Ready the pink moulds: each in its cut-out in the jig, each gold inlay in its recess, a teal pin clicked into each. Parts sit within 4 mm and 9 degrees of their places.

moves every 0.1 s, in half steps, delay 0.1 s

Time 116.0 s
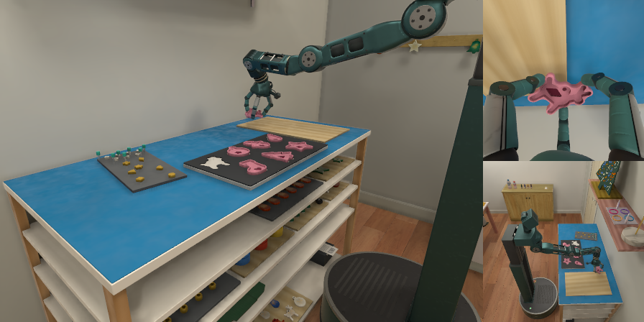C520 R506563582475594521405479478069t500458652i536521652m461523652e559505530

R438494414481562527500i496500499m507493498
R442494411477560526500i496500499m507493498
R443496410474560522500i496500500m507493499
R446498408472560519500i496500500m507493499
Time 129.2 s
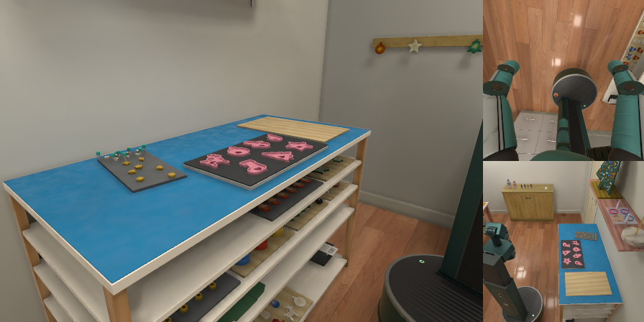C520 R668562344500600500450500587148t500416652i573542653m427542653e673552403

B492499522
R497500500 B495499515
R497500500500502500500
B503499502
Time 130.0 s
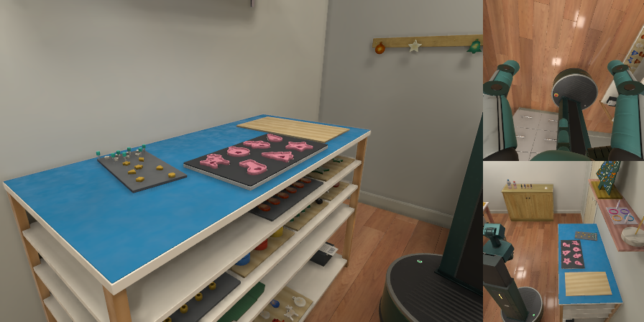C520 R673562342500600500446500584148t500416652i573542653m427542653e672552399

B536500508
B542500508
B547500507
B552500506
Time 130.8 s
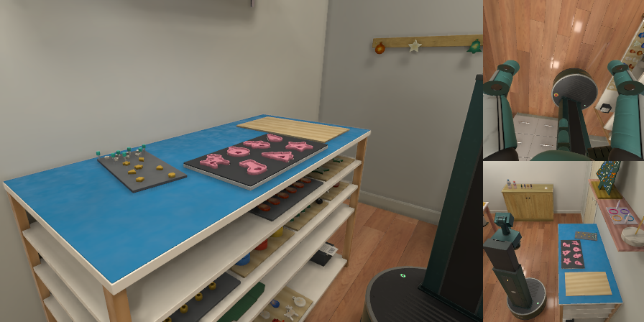C520 R640562316500600500446500584148t500416652i573542653m427542653e638552372

B570501503
B572501502
B572501502
B572501502
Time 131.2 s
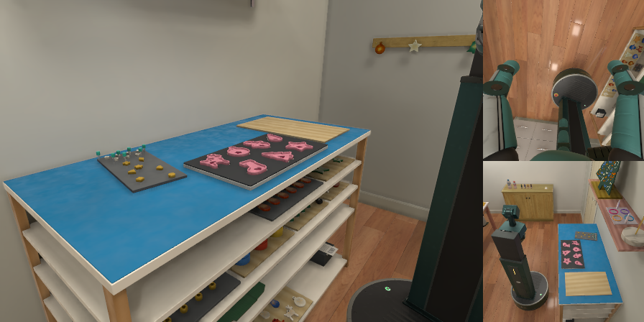C520 R617562297500600500445500584148t500416652i573542653m427542653e614552353

B572501501
B571501500
B569501499
B566501499
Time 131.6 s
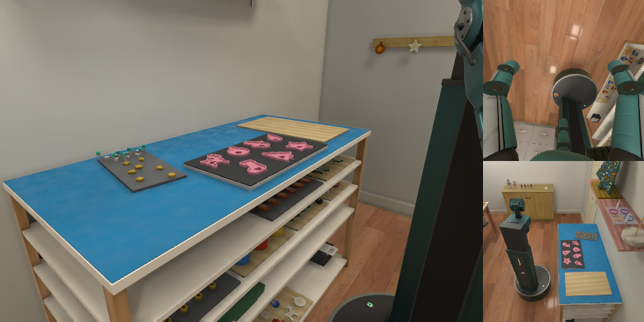C520 R593562278500600500445500583148t500416652i573542653m427542653e590552334

B563501499
B559501499
B555500498
B550500498
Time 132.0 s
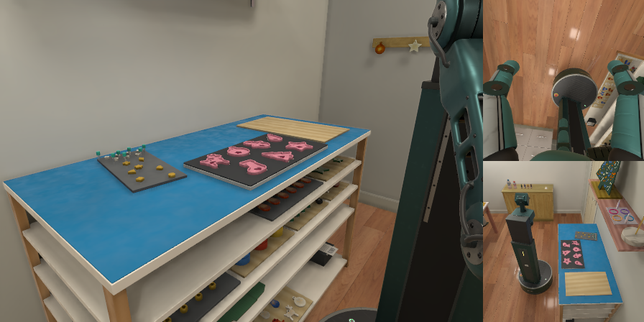C520 R572562261500600500444500583148t500416652i573542653m427542653e570552318

B544500500
B539501501
B533500500
B526500499
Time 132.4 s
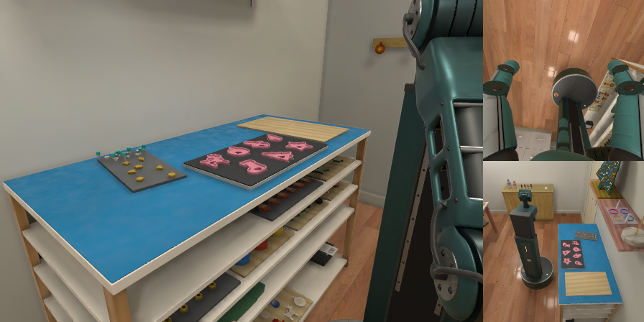C520 R558562249500600500444500583148t500416652i573542653m427542653e556552307

B519500499
B512500500
hold
B501500497
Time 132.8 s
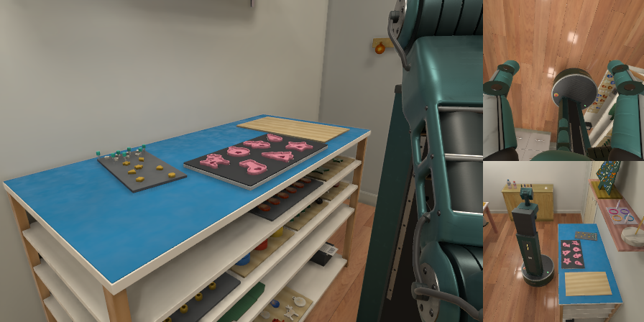C520 R551562245500600501445500583148t500416652i573542653m427542653e551552303

B501500489
B503500479
B505500469
B506500460
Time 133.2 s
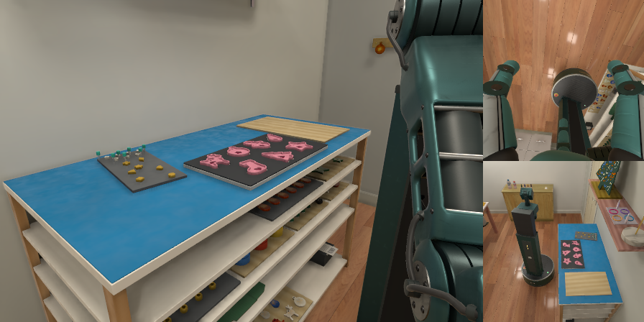C520 R546562246500600500448500586148t500416652i573542653m427542653e547552304

R497500500 B507500451
R498500501 B508500444
B509500438
R498500501 B510500432
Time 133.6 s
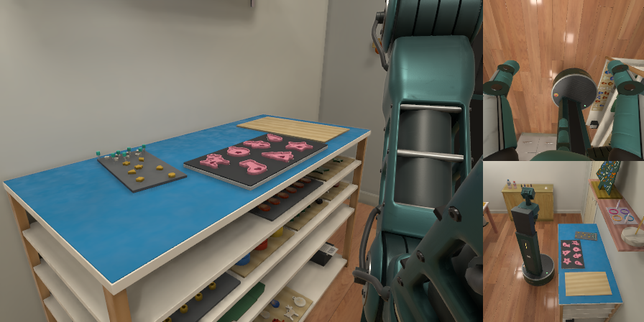C520 R524562251500600500462500592148t500416652i573542653m427542653e533552309

B510500427
R498500501 B511500422
B511499420
B512499417
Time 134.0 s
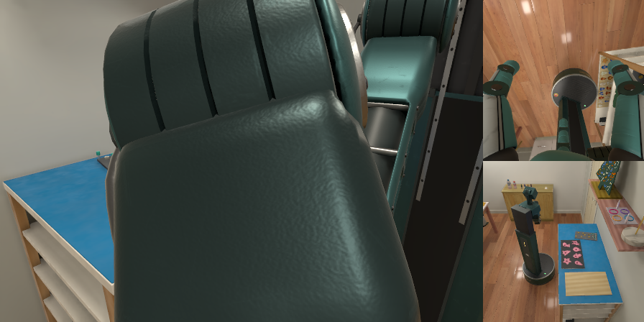C520 R495562264500600500483500599148t500416652i573542653m427542653e516552318

B512499417
B512499417
B512499419
B511499422
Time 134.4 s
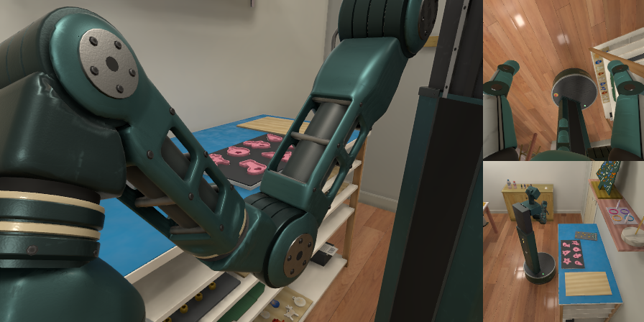C520 R463562288500600500511500599148t500416652i573542653m427542653e501552333

B510499426
B510500431
B510500437
B508500443
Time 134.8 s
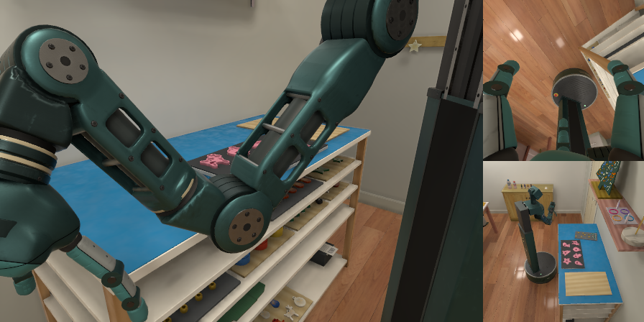C520 R445562311500600500531500595148t500416652i573542653m427542653e491552348

B507500450
B506500460
B505500468
R500500497 B503500477
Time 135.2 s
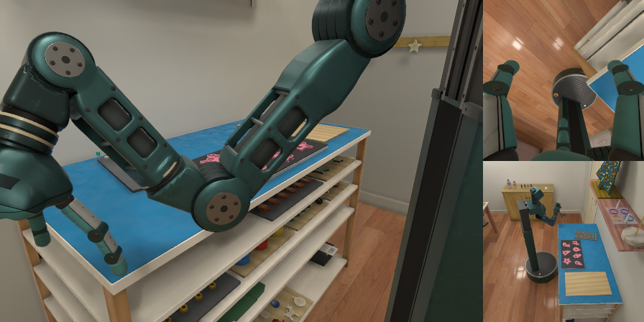C520 R437562327500600500542500591148t500416652i573542653m427542653e486552358

B502500487
hold
R502498499 B500500500
R502500499 B500500499
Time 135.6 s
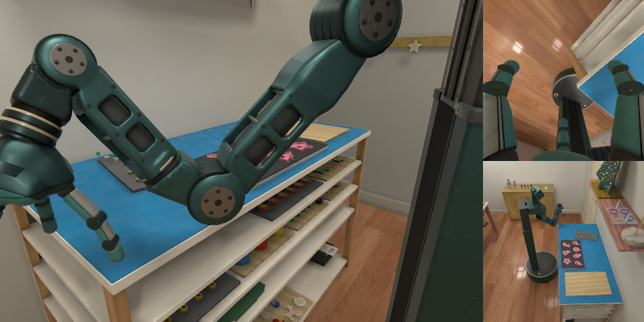C520 R435562331500600500545500589148t500416652i573542653m427542653e485552360

B501500497
R500500500 B501500494
B501500492
B501500491
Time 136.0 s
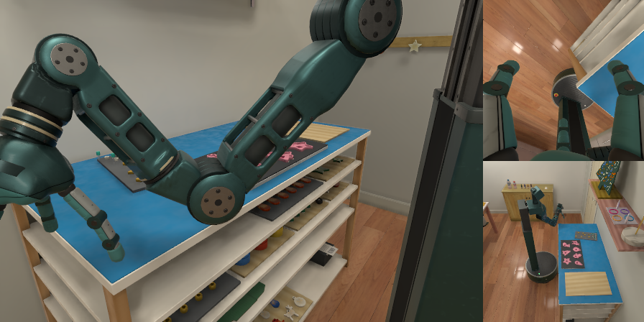C520 R434562332500600500546500589148t500416652i573542653m427542653e485552361

B502500490
B502500489
B502500487
B502500487
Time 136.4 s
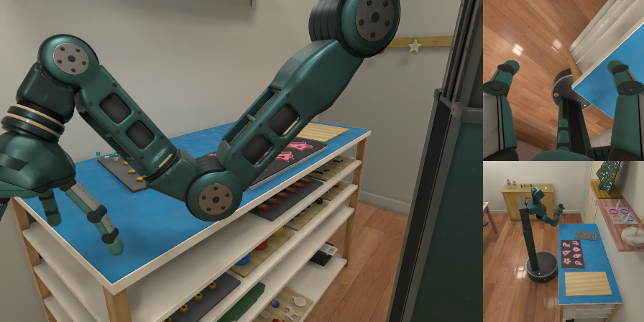C520 R432562336500600500549500587148t500416652i573542653m427542653e484552363

B502500486
B502500485
B502500484
B502500483
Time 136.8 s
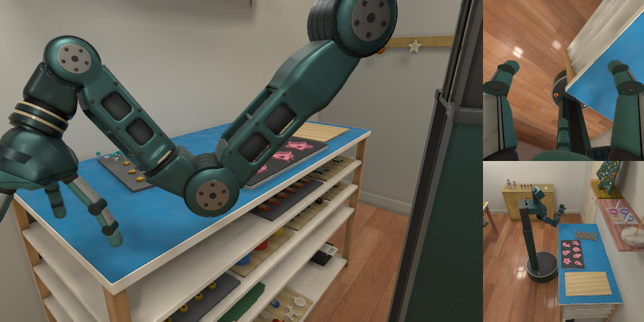C520 R430562342500600500553500585148t500416652i573542653m427542653e483552367

B502500483
B503500482
B503500482
B503500482
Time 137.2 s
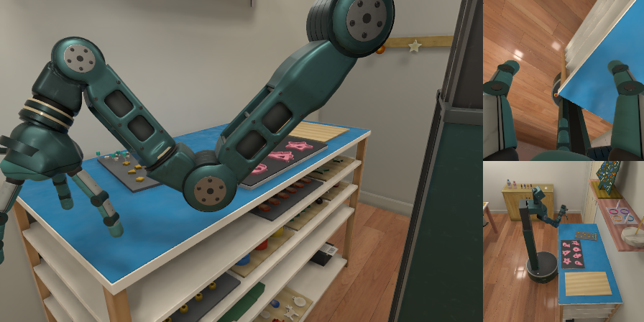C520 R428562350500600500557500582148t500416652i573542653m427542653e482552372

B502500483
B502500483
B502500483
B503500483
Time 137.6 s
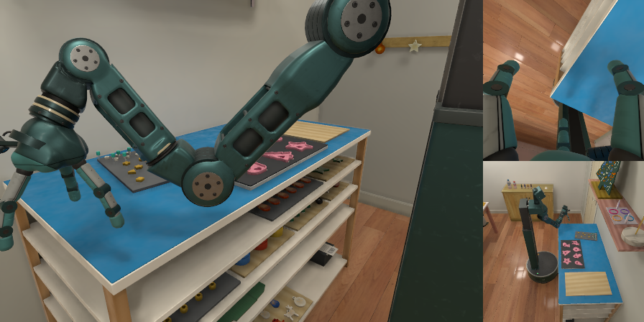C520 R426562357500600500561500579148t500416652i573542653m427542653e482552376

B503500484
B502500484
B502500485
B502500486
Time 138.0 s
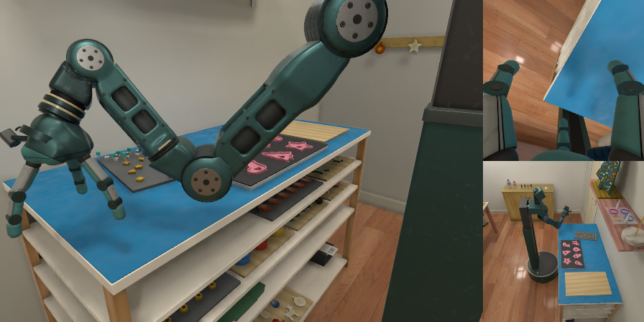C520 R425562364500600500565500576148t500416652i573542653m427542653e481552380

B502500488
B502500489
B502500490
B501500491
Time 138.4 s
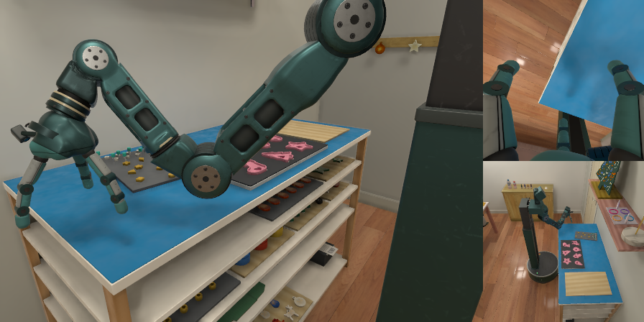C520 R424562369500600500568500573148t500416652i573542653m427542653e481552383

B501500492
B501500494
B501500495
hold
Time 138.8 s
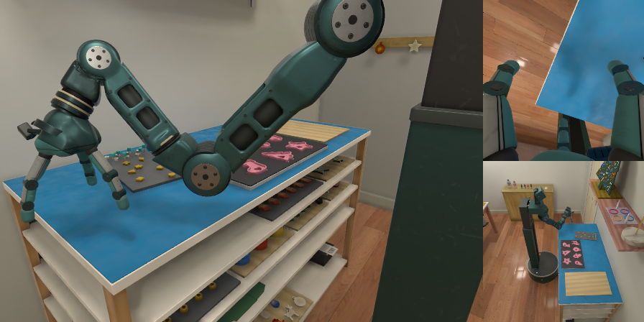C520 R424562372500600500570500572148t500416652i573542653m427542653e481552385

B500500498
hold
hold
hold
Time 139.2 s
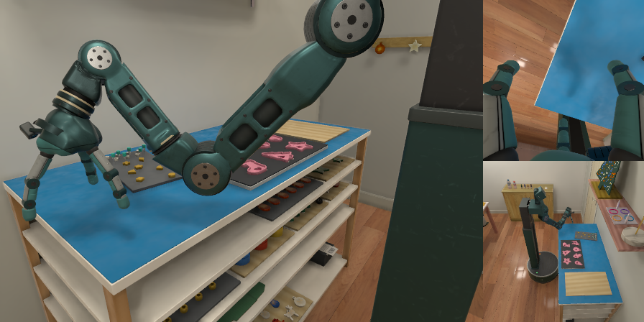C520 R424562373500600500570500571148t500416652i573542653m427542653e481552385

hold
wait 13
R500500503
R500500513500502500500
R502500529500506500500
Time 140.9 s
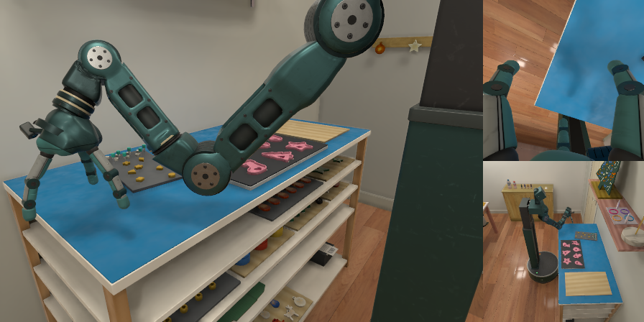C520 R424562373500600500570500571148t500416652i573542653m427542653e481552386

R503500556498512501500
R502500582500518500500
R502500604500524500500
R502500620500528500500
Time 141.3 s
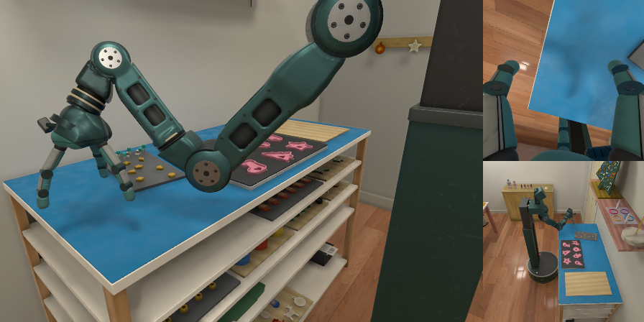C520 R424562387500600500577500564148t500416652i573542653m427542653e482553394

R502500627500528500500
R502500627502528499500
R504500626503528500500
R504500626501528502500
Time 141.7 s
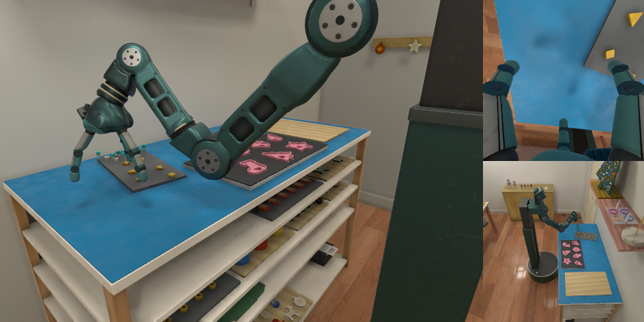C520 R425562414500600499589500546148t500416652i573542653m427542653e484551408

R503502624500528500500
R503504622500528500500
R502518604503524500500
R502532582503518500500
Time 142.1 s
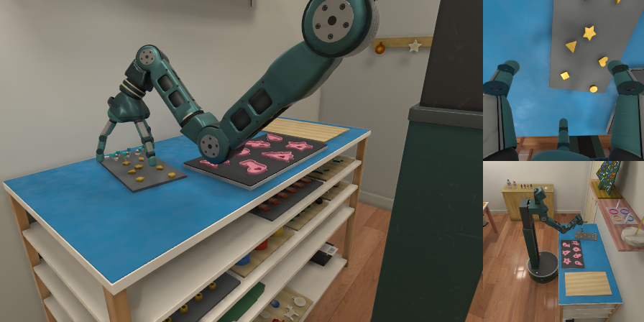C520 R426563441500600499597500526148t500416652i573542653m427542653e486547420

R502544552503512500500
R499548528501506502500
R500540510
R500524503
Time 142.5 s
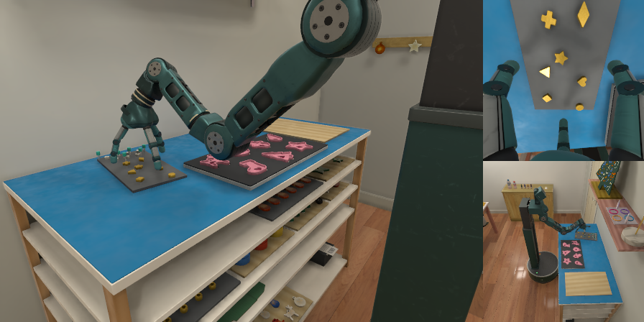C520 R426572451500600499598500519148t500416652i573542653m427542653e489549421

R499512498
hold
hold
R502500499
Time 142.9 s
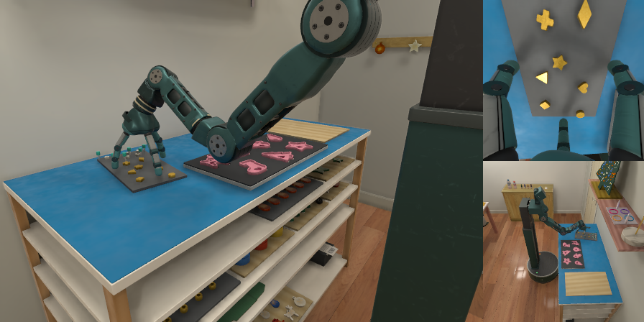C520 R426574451500600500598500519148t500416652i573542653m427542653e489550421

hold
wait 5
R499498498
hold
hold
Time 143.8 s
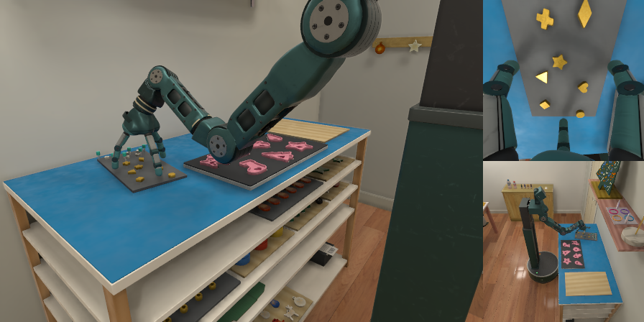C520 R426574451500600500598500519148t500416652i573542653m427542653e489550421

hold
Rt500499499i501501499m499501499
Rt500492496i507504496m493504496
Rt500483490i514508491m486508491
Rt500479486i518511487m481511487
Rt500482487i516509488m484509488
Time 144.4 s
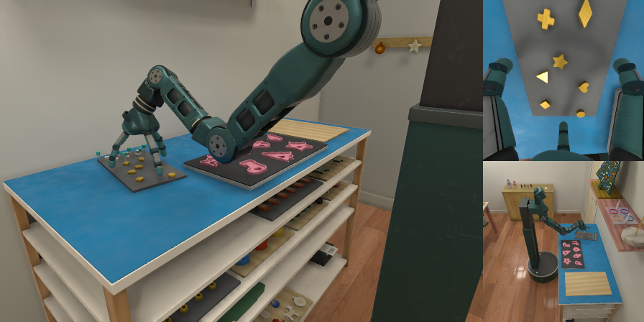C520 R426574451500600500598500519148t500400643i585549645m415549646e489550421

hold
Rt500497497
hold
Rt500501500
R500504500
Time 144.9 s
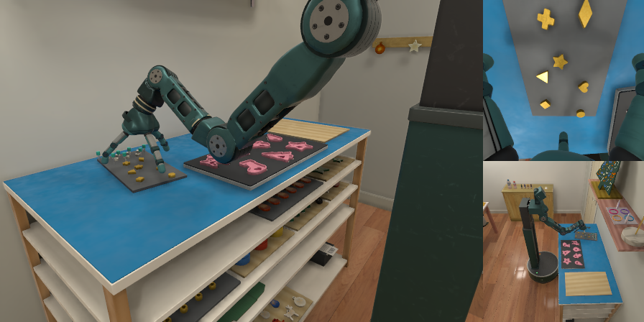C520 R426574451500600500598500519148t500391636i594555638m405555638e489550421

R501512502
R501524502
R501536502
R501538502
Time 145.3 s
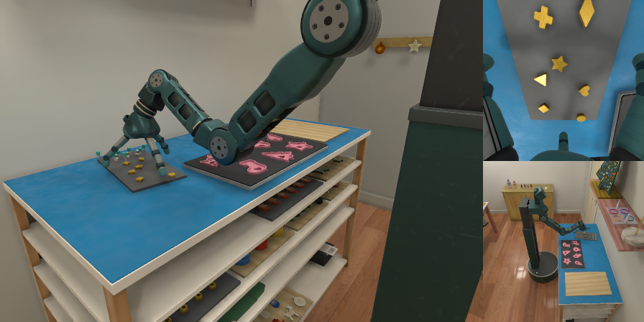C520 R426579451500600500598500519148t500391635i595555637m405555638e491551420

R500530500
R500516500
hold
hold
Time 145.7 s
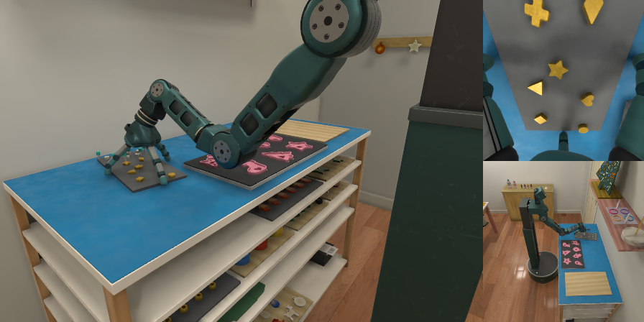C520 R426583451500600500598500519148t500391635i595555637m405555638e492553419

R500500500t500504503i497498501m503498501
Rt500507505i495497502m505497502
Rt500506505i495497503
Rt500504503i495497503m505497503
Rt500503503i495497504m500500501
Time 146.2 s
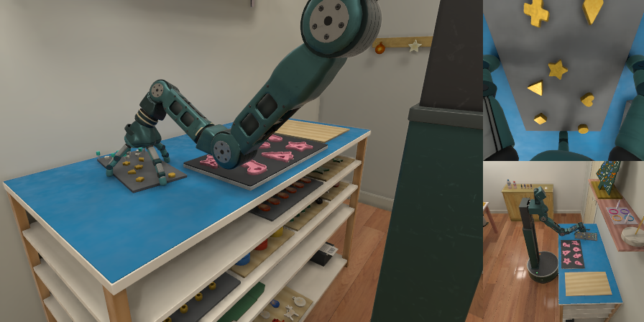C520 R426583451500600500598500519148t500397640i589551640m410552640e492553419

Rt500504503m499500500
Rt500501501i501500500
Rt500502501i497498502m505497503
Rt500503501i495497503m506496504
Rt500504502i493496504m507496504
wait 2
R502502499m505497503
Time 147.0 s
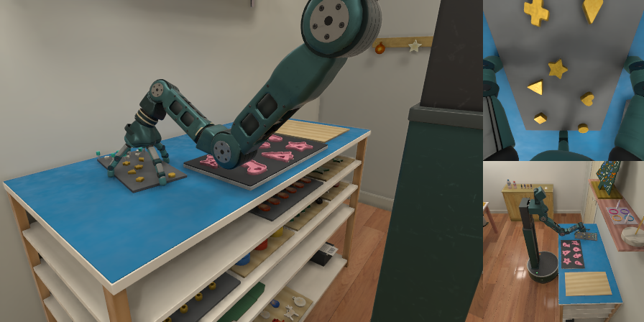C520 R426583451500600500598500519148t500399642i587550642m412551641e492553419

R503502498i495497503
R504502495
R504502495
R505502494i495496503m502499501
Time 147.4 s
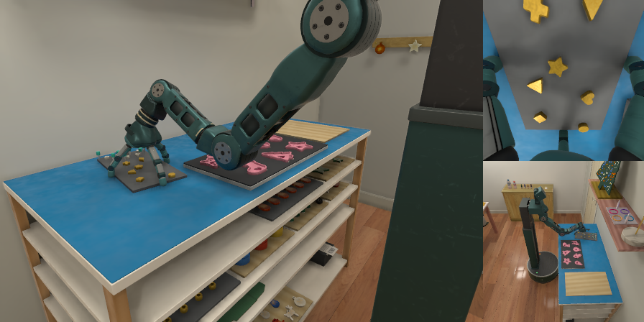C520 R427583451500600500598500519148t500399642i587550642m414550642e493553418

R507502492
R508502491
R510502490t501504502i495496504
R511502489t501504502i495496503m499500500
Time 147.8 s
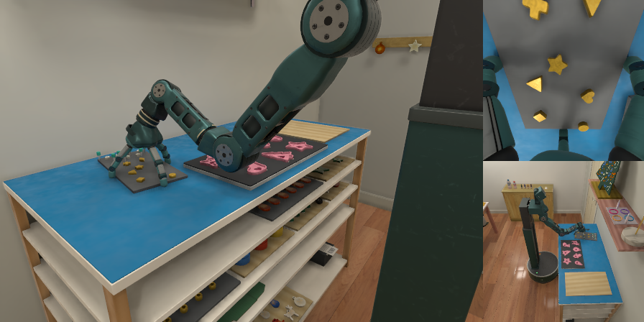C520 R428583449500600500598500519148t500399642i586550642m415549642e494555417

R513502487t501504502i495495504
R512502486t501504502i495495504
R512502486t501504502i495495503
R513502487t501504502i495495503
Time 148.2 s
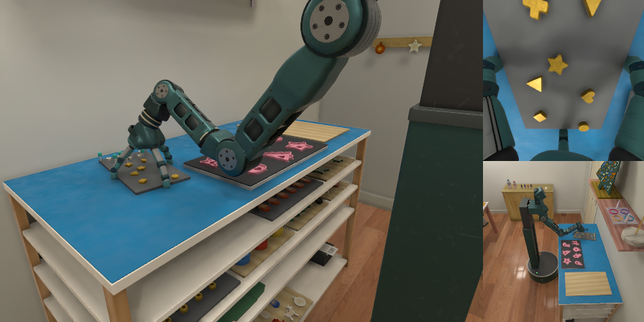C520 R431583446500600500598500519148t500400642i587550642m414550642e495557416

R513502487t501504502i495495503
R513502487t501504502i495495504
R513502487t501505503i495495504
R511502489t501504503i495495504
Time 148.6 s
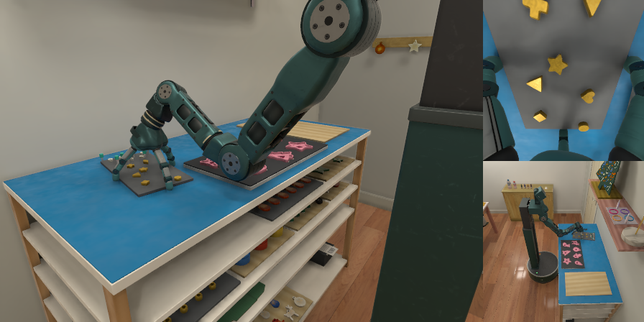C520 R434583444499600500598500519148t500400642i587550642m414550642e497559414

R510502487t501505503i495494504
R512502486t501505502i495494504
R513502487t501505502i495494504
R513502487t501504502i495494504
